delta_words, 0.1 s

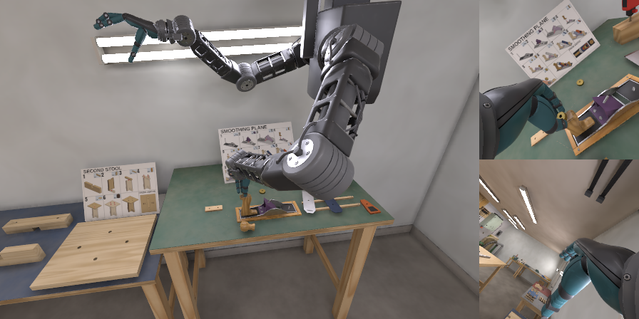R -391 -19 778, -78 57 -27, -54 -82 -19, 96, tips 15 -12 123, 21 106 124, 4 106 125, -13 107 122. L -7 551 738, 1 100 -1, 3 -1 -100, 13, tips 15 -31 125, 21 -61 126, 4 -59 125, -12 -53 122. Base. Camera 680, -3 47 88, 100 5 0

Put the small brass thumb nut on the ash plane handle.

R right 0 tipaway 0t500500500i500500500m500500500r500500500 L left 2 up 2 away 1 cw 24 close 13t500488496i499512496m500504499r500500500 B500500500
